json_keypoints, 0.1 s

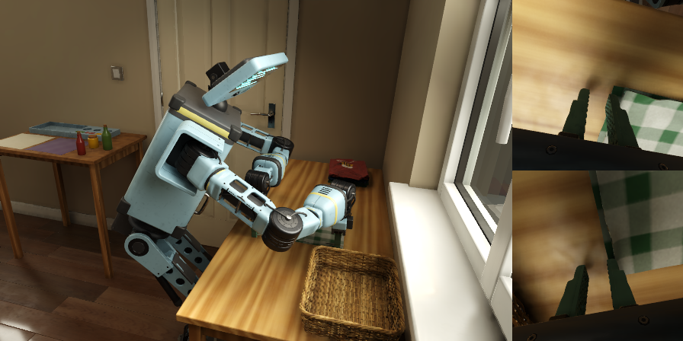R 549 -211 795, 3 0 -100, 28 96 1, 24. L 264 -125 794, 0 0 -100, 31 95 0, 21. Base. Camera 198 -1312 1508, 5 93 -37, 100 -4 3
{"right": {"points": [545.6, -210.6, 914.8, 543.2, -232.3, 794.7, 555.7, -189.9, 795.0]}, "left": {"points": [264.1, -125.0, 914.2, 270.7, -104.9, 794.3, 258.0, -144.4, 794.1]}, "base": [0.0, 0.0, 0.000]}

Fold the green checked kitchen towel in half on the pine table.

{"right": {"points": [545.7, -211.3, 926.5, 542.8, -234.5, 806.4, 556.3, -189.1, 806.7]}, "left": {"points": [263.7, -124.8, 925.4, 271.3, -101.6, 805.5, 256.7, -146.8, 805.3]}}
